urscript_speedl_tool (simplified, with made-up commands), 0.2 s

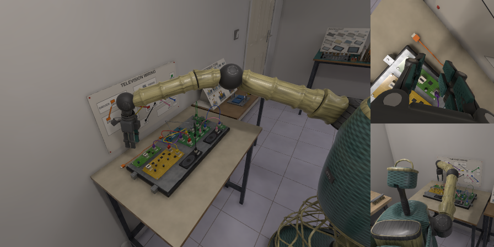R -315 598 756, -11 99 2, 15 0 99, 40. Base. Camera 718, -4 55 83, 100 7 0

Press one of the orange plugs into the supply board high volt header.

speedl(in_tool([0.078, -0.102, 0.014, 0.25, 0.63, -1.17]), a=5)
rq_move(163)
set_base([0.000, 0.000, 0.00])
